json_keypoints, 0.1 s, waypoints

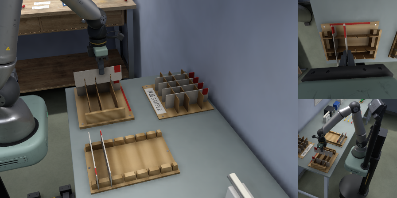R 379 196 156, 0 0 -100, 5 -100 0, 2. Base. Camera 274 -819 725, 24 78 -58, 96 -29 1
{"arm": {"points": [379.3, 195.6, 275.6, 378.3, 206.6, 155.6, 379.4, 184.8, 155.6]}, "base": [0.0, 0.0, 0.000]}

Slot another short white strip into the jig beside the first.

{"arm": {"points": [379.8, 204.4, 268.2, 379.5, 214.3, 148.2, 379.6, 194.2, 148.2]}, "base": [0.0, 0.6, 0.000]}
